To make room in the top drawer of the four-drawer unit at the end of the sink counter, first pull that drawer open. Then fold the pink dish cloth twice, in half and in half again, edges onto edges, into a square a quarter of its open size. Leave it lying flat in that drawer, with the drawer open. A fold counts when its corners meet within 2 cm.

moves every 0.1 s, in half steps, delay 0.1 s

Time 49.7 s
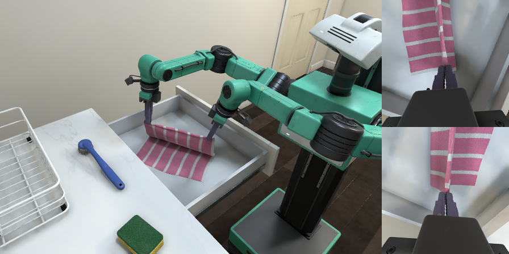C538 R459656455488599496461491408002e532605493 L518655430473594520540492591002e585598363

hold
R497516484500500508500 L497520484499500499500
R488536468501500516500 L489540467496500496500
R483548459500502518500 L486550457495500494500
R481550458499502520500 L484552455495500494500
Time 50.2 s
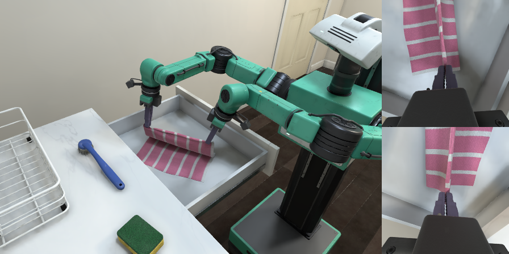C538 R458659452483598496462490408002e532606494 L517659427474595519540493591002e585600362

R483550459499500523500 L486554457495500494500
R484550458499500523500 L486554457495500494500
R483548459499500523500 L486554454495500494500e493522507
R483548459499502523500 L486554454495500494500
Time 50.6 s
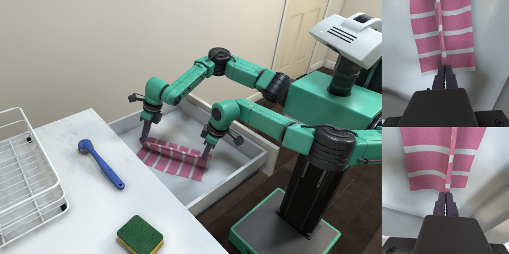C538 R454671443469595496463484408002e531608492 L513671418478596516540494591002e584606361

R484544464499502520500 L487548461495500494500
R486534469499500517518e487490477 L491538468496500496518
R493516483 L497522479
R498498491 L501506489
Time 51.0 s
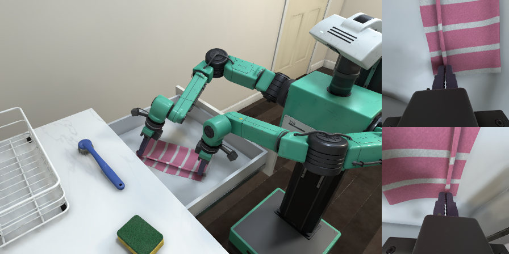C538 R451681435457590496465479409002e528607488 L509681410483598513540495591002e583611363

R499494496 L502498493
R499496493499500501500 L499496493
R494498481 L494496481
R490496471e487478464 L489496472
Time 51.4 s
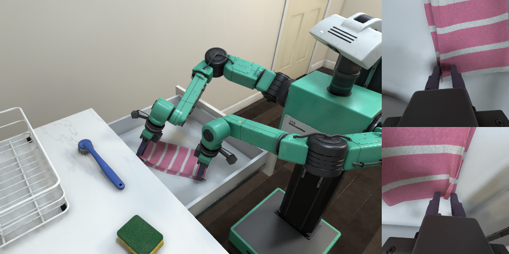C538 R450681433456589496465478409020e527606487 L509682408483598512540495591020e583612362

R488494468e486474457 L489498467
R489490470 L491494468
R495472483 L494472481
R500448494 L500450494
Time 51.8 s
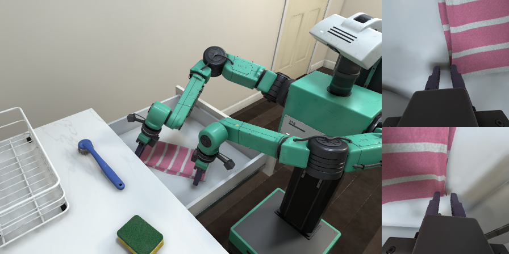C538 R447680427455589496465478409020e525602479 L506682401483598513540495591020e583612361

R504436502 L504438502
R504442502 L504442502
R503464500 L501464499
R501486499 L501488499
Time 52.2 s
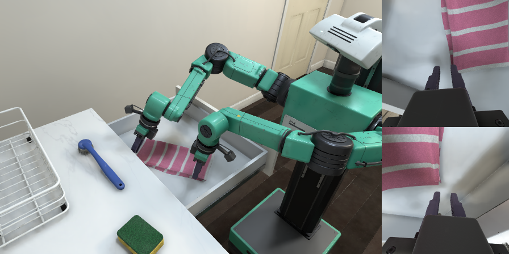C538 R447669427455589495465478409020e526599480 L505670401482598512540496591020e584608361

hold
hold
R505498503493512495503 L506492492
R507498507485524492504 L509486484
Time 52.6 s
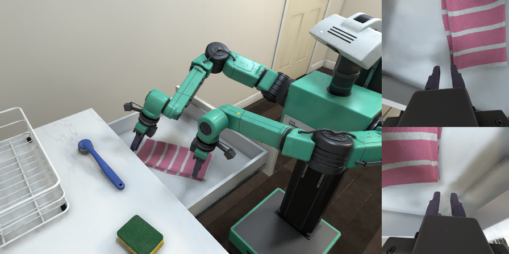C538 R446668426455589495465478409020e526598480 L505669401483598512540495591020e583608361

R508500509484530491500 L510482475
R508500509484530491500 L513480472
R508500509485530489500 L513478467e511482479
R508498509485530489504 L512476465e511486479
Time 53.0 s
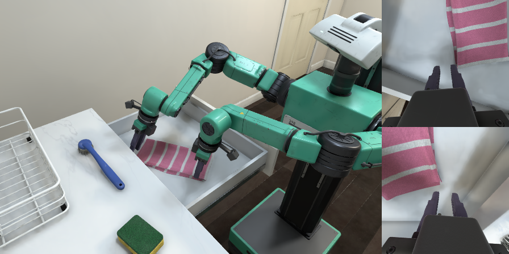C538 R447668428460592494447471420024e526599481 L507666396483598512540495591020e585606357

R508498509485530489500 L513474464e511488479
R508500509485530489500 L513476464
R508500509487530488500 L513476464
R508500509487530488504 L515478463501500499500
